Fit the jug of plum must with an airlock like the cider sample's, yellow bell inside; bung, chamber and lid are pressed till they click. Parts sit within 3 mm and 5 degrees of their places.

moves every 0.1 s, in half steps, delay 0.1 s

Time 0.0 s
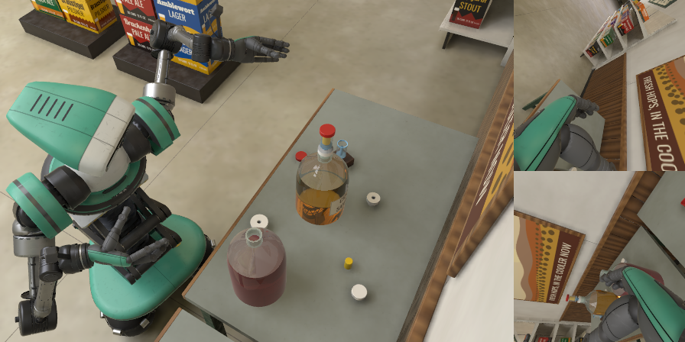C552 R420721379563483575576534444096t515488623i521606624m504606625r487607622l472604602e329796355 L504693501594509468475458413096t515512623i521394624m504394625r487393622l472396602e411714557

hold
B500504500
B500513498
B500526496
B501538495
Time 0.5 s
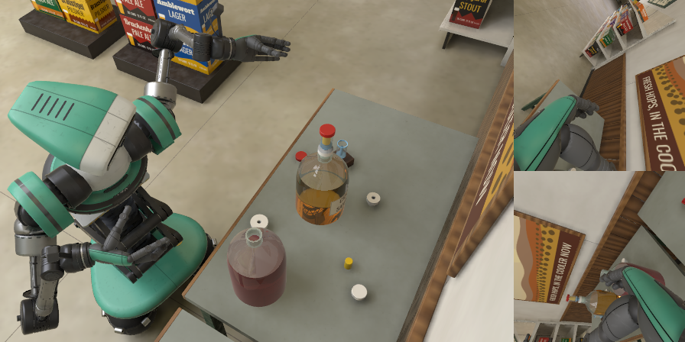C552 R421721380564482575575534444096t515488623i521606624m504606625r487607622l472604602e330796356 L506692502594509468474459413096t515512623i521394624m504394625r487393622l472396602e413714558

B501548494
B501555493
B501558493
B501557493
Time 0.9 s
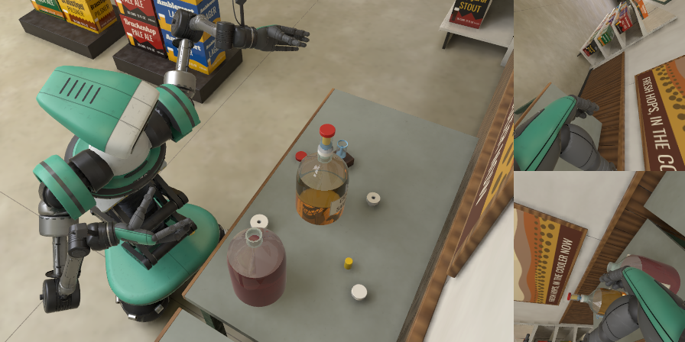C552 R434721395565483574574534443096t515488623i521606624m504606625r487607622l472604602e341796371 L522693515594509466473458413096t515512623i521394624m504394625r487393622l472396602e428714571

B501553493
B501547494
B501538495
B501526496
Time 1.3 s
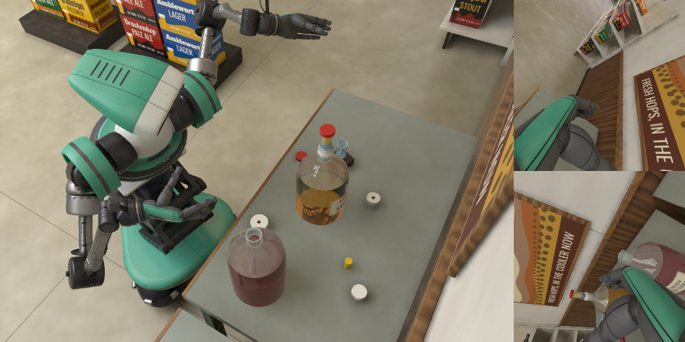C552 R449721409567483573573534441096t515488623i521606624m504606625r487607622l472604602e355796387 L538693528593509465471458414096t515512623i521394624m504394625r487393622l472396602e445714586

B500513498
R494500494
hold
hold
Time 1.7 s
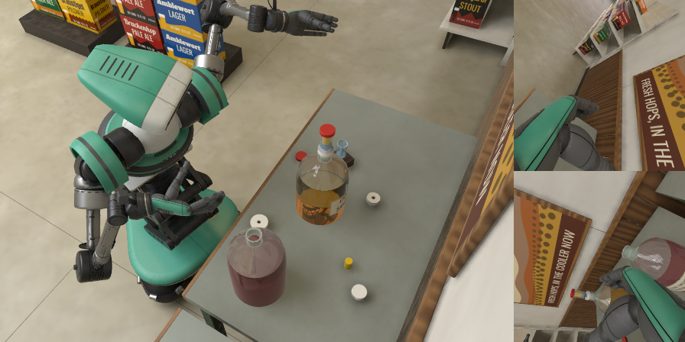C552 R452721412567483572573534441096t515488623i521606624m504606625r487607622l472604602e360796392 L542693531593509464471458414096t515512623i521394624m504394625r487393622l472396602e451714590

hold
hold
hold
hold
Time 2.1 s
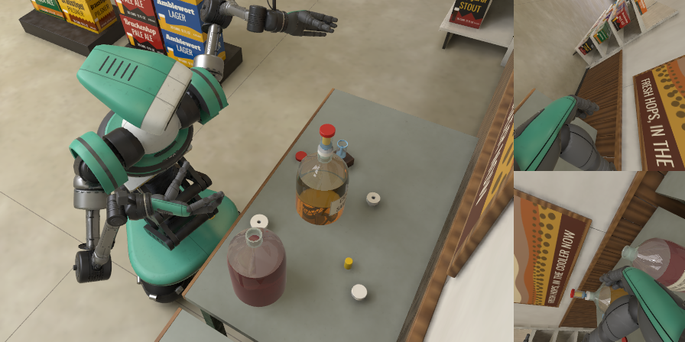C552 R451721412567483572573534441096t515488623i521606624m504606625r487607622l472604602e359796392 L542693530593509464471458414096t515512623i521394624m504394625r487393622l472396602e451714590

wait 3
Lm500503500
Li498500500m500520498r500513502l500503502
Li496500500m501547483r501546492l502524507
Li495500500m502556459r502562468l506556494
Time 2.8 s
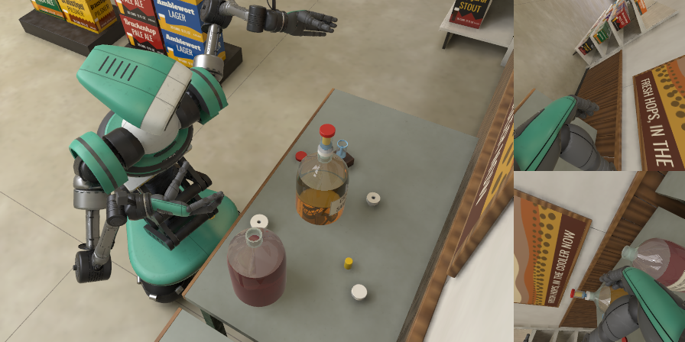C552 R451721412567483572573534441096t515488623i521606624m504606625r487607622l472604602e359796392 L542693530593509464471458414096t515512623i521394624m504399625r487395622l472396602e451714590

Lm502541454r502551450l507562465
Li498500500m502517466r501522456l504540454
Lr501505477l502511463
Ll501500487
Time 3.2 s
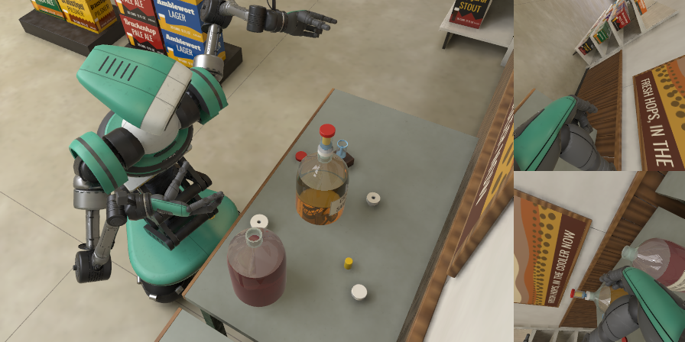C552 R451721412567483572573534441096t515488623i521606624m504606625r487607622l472604602e359796392 L542693530593509464471458414071t515512623i516396624m506456579r490460577l479462576e451714590

Lt500499500i499501500r501500495l501499494
L502506497503504499500t500494501i499507501e513512505
L508516490507510499500t500488501i500511501e528530511
L515530481512518500500t500485501i500513501e529540514
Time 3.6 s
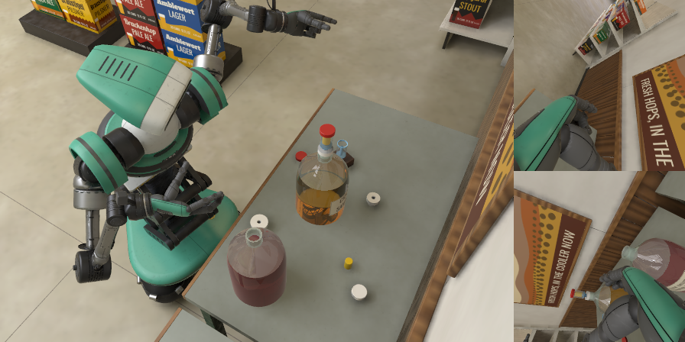C552 R451721412567483572573534441096t515488623i521606624m504606625r487607622l472604602e359796392 L542693530593509463470459414068t515510623i515397624m507457575r490460568l479461560e452715590

L520542472514524499500t500494501i500505501m500500499r500500499
L522548469517530498500t500499500i500502500
L523552467519532499500t500499500
L524556465521532500500t500491500i500508500m500500499r500500499
